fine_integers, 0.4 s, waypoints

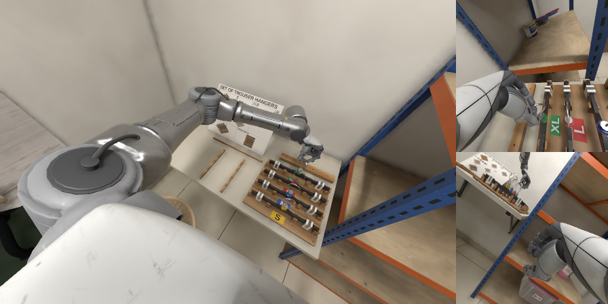R 98 -330 812, 49 5 -87, 87 7 50, 26, tips 15 30 134, 25 71 135, 6 72 136, -11 72 131. L 655 -31 1016, -19 -8 -98, -53 85 3, 0, tips 18 -41 122, 20 -58 123, 7 -48 68, -11 -46 60. Base. Head 33 51. Camera 117 40 1592, 53 34 -78, 55 -84 0
9782,-32962,81166,18586,20188,5418,2557,1512,2962,13415,2508,7120,13527,646,7159,13550,-1113,7212,13122,65491,-3076,101557,8199,-28237,342,0,1811,-4115,12222,1964,-5795,12335,713,-4831,6835,-1095,-4600,6048,0,0,0,5770,8881

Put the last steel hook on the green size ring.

9812,-32995,81148,18589,20186,5429,2568,1533,3008,13418,2507,7124,13526,644,7156,13554,-1112,7215,13119,65526,-3164,100069,4276,-30816,-2334,780,1669,-3364,12230,1854,-6811,12338,713,-4611,7691,-1093,-4317,6836,-12,-1,-1,5770,8877
